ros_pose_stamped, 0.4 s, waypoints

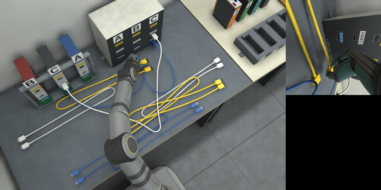R 607 -269 42, -8 -65 -76, 99 -13 0, 7, tips 13 26 104, 13 53 105, 6 38 53. Base. Camera 93 60 1127, 32 -21 -92, -55 -83 0
pose: {position: {x: 0.6074, y: -0.2692, z: 0.0421}, orientation: {x: 0.704, y: 0.619, z: -0.262, w: 0.229}}
gripper: {position: 0.0069}
thumb: {thumb_x: 0.0130, thumb_y: 0.0258, thumb_z: 0.1038}
index: {index_x: 0.0135, index_y: 0.0528, index_z: 0.1049}
middle: {middle_x: 0.0058, middle_y: 0.0379, middle_z: 0.0529}
base: {forward: 0.0000, left: 0.0000, turn_left: 0.000}

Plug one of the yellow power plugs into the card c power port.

pose: {position: {x: 0.6034, y: -0.2473, z: 0.1154}, orientation: {x: 0.612, y: 0.713, z: -0.222, w: 0.262}}
gripper: {position: 0.0000}
thumb: {thumb_x: 0.0157, thumb_y: 0.0516, thumb_z: 0.0922}
index: {index_x: 0.0180, index_y: 0.0273, index_z: 0.0924}
middle: {middle_x: 0.0058, middle_y: 0.0375, middle_z: 0.0534}
base: {forward: -0.0001, left: 0.0000, turn_left: 0.000}
